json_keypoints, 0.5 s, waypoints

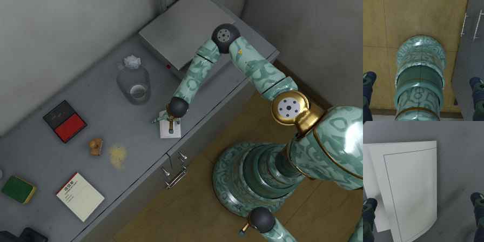R 275 -446 35, 21 -18 -96, 73 -62 28, 83, tips 0 -50 96, 0 49 97. L 303 -5 26, 0 0 -100, 0 -100 0, 83, tips 0 50 96, 0 -49 97. Camera 447 -188 1015, -21 -22 -95, -72 69 0
{"right": {"points": [249.1, -424.5, 150.5, 236.9, -414.0, 20.9, 312.4, -478.1, 49.7], "thumb": [0.0, -49.9, 96.3], "index": [0.0, 49.3, 96.9]}, "left": {"points": [302.7, -5.1, 146.4, 302.5, -56.5, 26.3, 302.5, 46.7, 26.5], "thumb": [0.0, 49.7, 96.4], "index": [0.0, -49.4, 96.7]}}

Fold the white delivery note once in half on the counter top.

{"right": {"points": [235.8, -413.1, 137.5, 231.8, -408.6, 7.0, 304.9, -471.7, 43.4], "thumb": [0.0, -50.4, 96.0], "index": [0.0, 49.1, 97.1]}, "left": {"points": [302.9, -5.1, 146.3, 302.8, -56.6, 26.2, 302.8, 46.6, 26.3]}}
